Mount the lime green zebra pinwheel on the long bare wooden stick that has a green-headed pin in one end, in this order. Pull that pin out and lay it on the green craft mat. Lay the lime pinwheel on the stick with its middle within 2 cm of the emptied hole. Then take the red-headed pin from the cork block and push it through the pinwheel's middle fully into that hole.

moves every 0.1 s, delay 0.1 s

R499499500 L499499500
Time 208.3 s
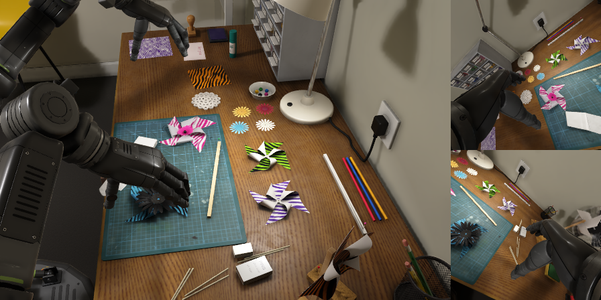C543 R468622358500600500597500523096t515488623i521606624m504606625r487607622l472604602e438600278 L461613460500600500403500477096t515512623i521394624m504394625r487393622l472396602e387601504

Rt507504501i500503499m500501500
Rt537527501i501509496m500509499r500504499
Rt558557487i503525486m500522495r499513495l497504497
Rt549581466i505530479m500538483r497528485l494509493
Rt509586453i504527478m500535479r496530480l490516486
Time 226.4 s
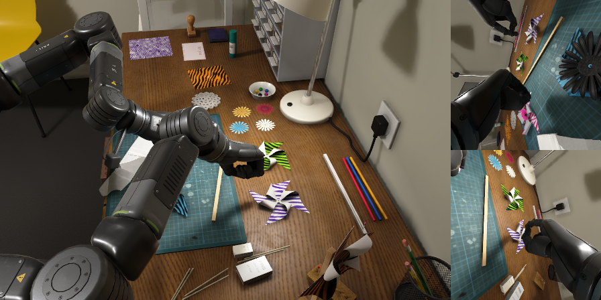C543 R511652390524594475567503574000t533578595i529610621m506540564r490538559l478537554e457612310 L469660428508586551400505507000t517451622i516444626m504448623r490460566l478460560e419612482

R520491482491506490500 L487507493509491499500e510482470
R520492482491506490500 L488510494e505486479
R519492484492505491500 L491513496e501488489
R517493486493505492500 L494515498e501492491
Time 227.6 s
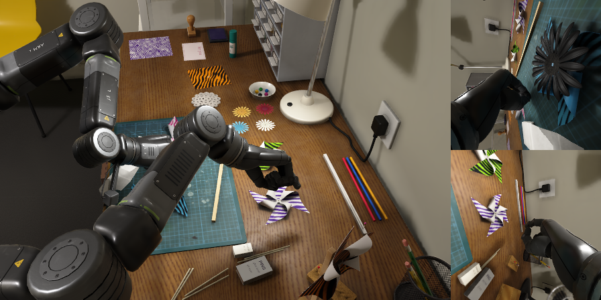C543 R527647378539579453577500564000t533578595i529610621m506540564r490538559l478537554e457608312 L463669425501578562400505495000t517451622i516444626m504448623r490460566l478460560e424601466

hold
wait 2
Lt500503500i500499500m500499500
Lt500501499m500501500
Lt500502499i500497501m500501500
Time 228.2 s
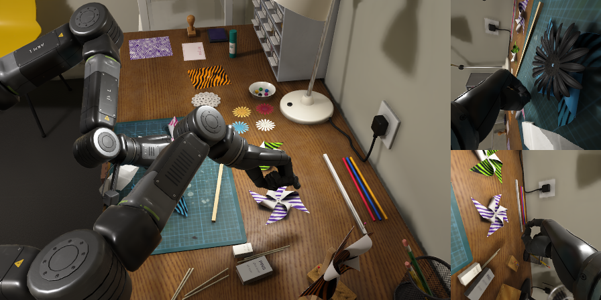C543 R526647378539579453577500564000t533578595i529610621m506540564r490538559l478537554e457608312 L463669425501579562400505495000t517452622i516444626m504447624r490460566l478460560e424601466

Lt500503500i500496501m500501500
Lt500504500i500495501
Lt499505500i499496500m500502497
Lt499513502i499492500m502513475
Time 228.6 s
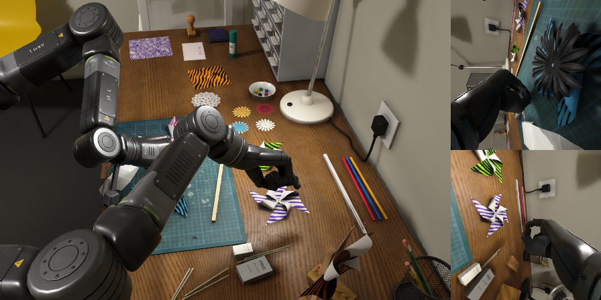C543 R526647378539579453577500564000t533578595i529610621m506540564r490538559l478537554e457608312 L463669425501579562400505495000t517455621i516440627m504448624r490460566l478460560e424601466

Lt499519503i499488500m502512466
Lt499522503i500484500m502504466
Lt499521501i500483500m500498478
Lt499520500i500482499m500499490
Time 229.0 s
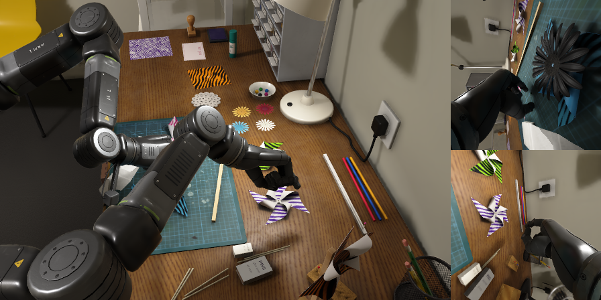C543 R526647378539579453577500564000t533578595i529610621m506540564r490538559l478537554e457608312 L463669425501579562400505495020t516477624i515425627m506459585r490460566l478460560e424601466

Lt499519500i499483499m500499494
Lt500515500i500488499m500499496
Lm500499496
Lm500499498
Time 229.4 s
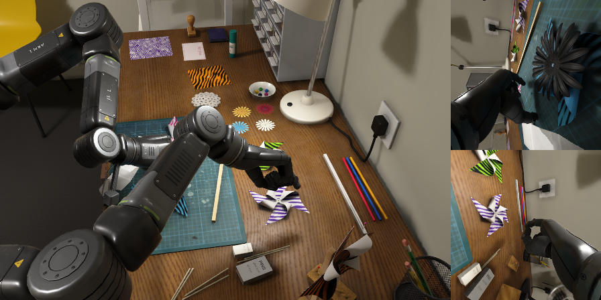C543 R526647378539579453577500564000t533578595i529610621m506540564r490538559l478537554e457608312 L463669425501579562400505495053t515499624i515405626m506457576r490460566l478460560e424601466

hold
Li500501500
hold
hold
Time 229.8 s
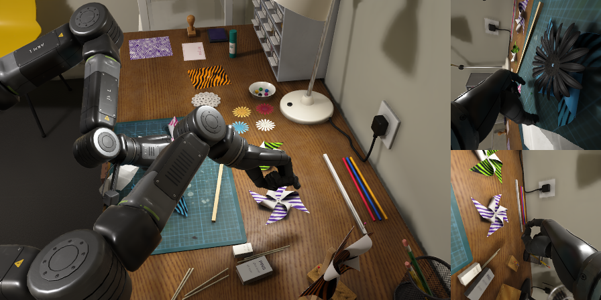C543 R526647378539579453577500564000t533578595i529610621m506540564r490538559l478537554e457608312 L463669425501579562400505495055t515501624i515405626m506457575r490460566l478460560e424601466

hold
L499495500
L499489500e497493500
R498498501e500501501 L501480501e491479497
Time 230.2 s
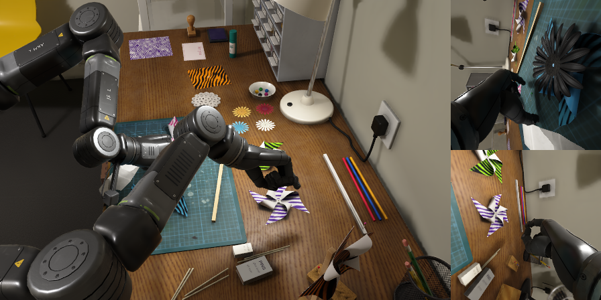C543 R527647378539579453577500564000t533578595i529610621m506540564r490538559l478537554e457608312 L463668425501579562400505495055t515501624i515406626m506457575r490460566l478460560e424601466

L504471501e488473497
R498499500 L509470502498498500500
L516477503495496499500
L526487505492493498500
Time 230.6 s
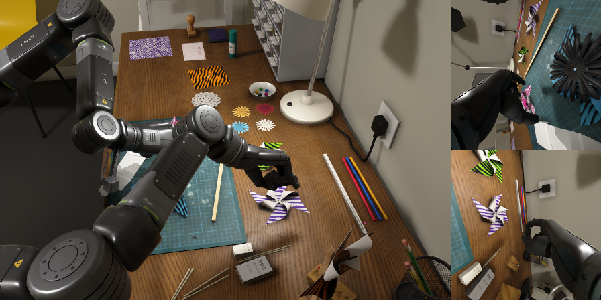C543 R526647378539579453577500564000t533578595i529610621m506540564r490538559l478537554e457608312 L465658425500579561400505493055t515501624i515406626m506457575r490460566l478460560e420592465

L535492507489491497500
L542495508486489496500
L547495509485488496500
L548496510485488496500
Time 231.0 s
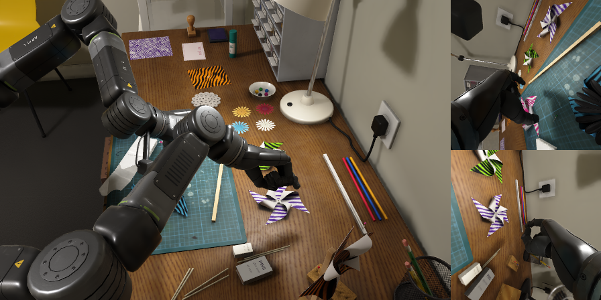C543 R526647378539579453577500564000t533578595i529610621m506540564r490538559l478537554e457608312 L480656428497588547402507479055t515501624i515406626m506457575r490460566l478460560e421595468

L549496510485488496500
L549497510485488495500
L549497509485488495500
L550497509485488495500
